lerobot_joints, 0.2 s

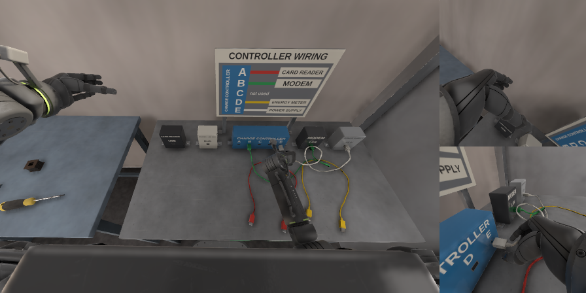R joints 2 9 -12 95 -40 -69 124, 531 -286 42, 69 1 -72, 1 -100 0, 16, tips 13 20 105, 13 59 105, 5 36 62, -8 34 55, -18 33 50. L joints -10 74 29 141 52 -64 121, 468 294 431, 62 -64 -45, -67 -73 11, 81, tips 13 10 103, 18 -89 104, 3 -89 105, -11 -90 102, -24 -88 86. Torso joints 824. Base. Camera 124 3 663, 57 1 -82, 2 -100 0
{"right_j1.pos": 2.4, "right_j2.pos": 8.5, "right_j3.pos": -11.8, "right_j4.pos": 95.2, "right_j5.pos": -39.9, "right_j6.pos": -69.0, "right_j7.pos": 124.3, "right_grip.pos": 19, "right_thumb_x.pos": 12.6, "right_thumb_y.pos": 19.5, "right_thumb_z.pos": 104.8, "right_index_x.pos": 12.9, "right_index_y.pos": 59.0, "right_index_z.pos": 105.4, "right_middle_x.pos": 5.4, "right_middle_y.pos": 36.4, "right_middle_z.pos": 62.4, "right_ring_x.pos": -8.1, "right_ring_y.pos": 33.9, "right_ring_z.pos": 55.3, "right_little_x.pos": -17.7, "right_little_y.pos": 32.5, "right_little_z.pos": 50.2, "left_j1.pos": -9.9, "left_j2.pos": 73.7, "left_j3.pos": 29.5, "left_j4.pos": 141.0, "left_j5.pos": 52.2, "left_j6.pos": -63.9, "left_j7.pos": 121.0, "left_grip.pos": 100, "left_thumb_x.pos": 12.6, "left_thumb_y.pos": 10.3, "left_thumb_z.pos": 103.3, "left_index_x.pos": 17.8, "left_index_y.pos": -89.0, "left_index_z.pos": 104.3, "left_middle_x.pos": 3.3, "left_middle_y.pos": -89.5, "left_middle_z.pos": 105.3, "left_ring_x.pos": -10.6, "left_ring_y.pos": -90.1, "left_ring_z.pos": 102.1, "left_little_x.pos": -23.6, "left_little_y.pos": -87.9, "left_little_z.pos": 85.7, "t1.pos": 824.0, "forward.pos": 0.0, "left.pos": 0.0, "turn_left.pos": 0.0}

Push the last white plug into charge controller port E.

{"right_j1.pos": 1.8, "right_j2.pos": 8.9, "right_j3.pos": -11.4, "right_j4.pos": 95.8, "right_j5.pos": -39.7, "right_j6.pos": -68.8, "right_j7.pos": 124.3, "right_grip.pos": 10, "right_thumb_x.pos": 12.6, "right_thumb_y.pos": 25.5, "right_thumb_z.pos": 104.8, "right_index_x.pos": 12.9, "right_index_y.pos": 54.4, "right_index_z.pos": 105.4, "right_middle_x.pos": 5.4, "right_middle_y.pos": 36.8, "right_middle_z.pos": 62.7, "right_ring_x.pos": -8.1, "right_ring_y.pos": 34.0, "right_ring_z.pos": 55.3, "right_little_x.pos": -17.3, "right_little_y.pos": 32.8, "right_little_z.pos": 49.8, "left_j1.pos": -9.9, "left_j2.pos": 73.7, "left_j3.pos": 29.5, "left_j4.pos": 141.0, "left_j5.pos": 52.2, "left_j6.pos": -63.9, "left_j7.pos": 121.0, "left_grip.pos": 100, "left_thumb_x.pos": 12.6, "left_thumb_y.pos": 10.3, "left_thumb_z.pos": 103.3, "left_index_x.pos": 17.8, "left_index_y.pos": -89.0, "left_index_z.pos": 104.3, "left_middle_x.pos": 3.3, "left_middle_y.pos": -89.5, "left_middle_z.pos": 105.3, "left_ring_x.pos": -10.6, "left_ring_y.pos": -90.1, "left_ring_z.pos": 102.1, "left_little_x.pos": -23.6, "left_little_y.pos": -87.9, "left_little_z.pos": 85.8, "t1.pos": 824.0, "forward.pos": 0.0, "left.pos": 0.0, "turn_left.pos": 0.0}
